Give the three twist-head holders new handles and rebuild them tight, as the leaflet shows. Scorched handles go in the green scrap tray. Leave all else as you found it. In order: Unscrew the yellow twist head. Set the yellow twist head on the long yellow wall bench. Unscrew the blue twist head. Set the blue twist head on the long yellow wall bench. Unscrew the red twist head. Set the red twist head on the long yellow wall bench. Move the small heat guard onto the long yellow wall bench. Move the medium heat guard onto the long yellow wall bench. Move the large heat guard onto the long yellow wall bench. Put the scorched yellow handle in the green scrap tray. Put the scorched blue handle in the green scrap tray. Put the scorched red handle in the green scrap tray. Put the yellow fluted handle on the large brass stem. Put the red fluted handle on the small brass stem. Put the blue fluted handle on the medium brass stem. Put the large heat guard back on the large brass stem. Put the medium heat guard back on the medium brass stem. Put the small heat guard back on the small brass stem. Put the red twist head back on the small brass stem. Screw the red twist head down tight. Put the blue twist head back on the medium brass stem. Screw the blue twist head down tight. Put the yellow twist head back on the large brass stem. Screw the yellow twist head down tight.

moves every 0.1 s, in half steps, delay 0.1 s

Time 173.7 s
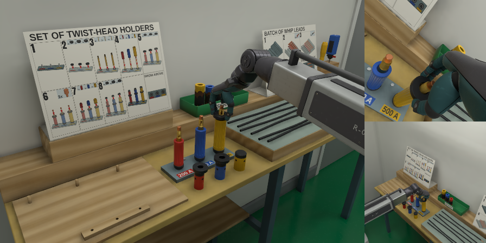C525 R532601481499600500441500581046t515515622i524575623m507576623r492528565l483531557e563555439

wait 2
R500502502t500511499i500495500m500494499
Rt500501500i500501500m500501500r500500499
Rt500499500r500500499
R500496500r499500500
R500466502t500499500i500501500m500501500r499500500
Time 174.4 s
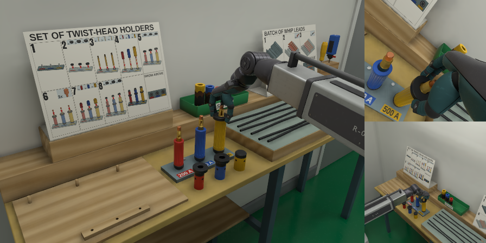C525 R532601481499600500441500581049t515513622i524577623m507578623r492528565l483531557e563555439

R498434500t500499500r500500499
R498426486498490500500t500495500i500505500m500505500r501500500
R498436464498476498500t500493500i500510500m500508500r500500503l499501504
R496470432500454500500t500493500i500511500m500509500r500503506l499500506
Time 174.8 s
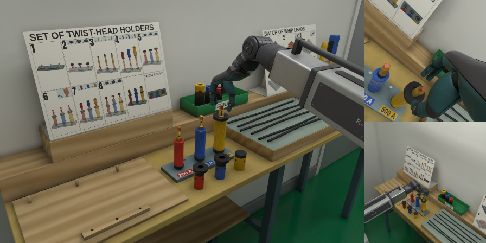C525 R532589478499600499437500578056t515510622i524580623m507581623r492528566l483531557e563546438

R492510402500434500500t500497500r499502507l500500510
R492548388500424500500r500502506l500500506
R493574392498426500500r500501503
R495596414498442500500r500501503l500501502
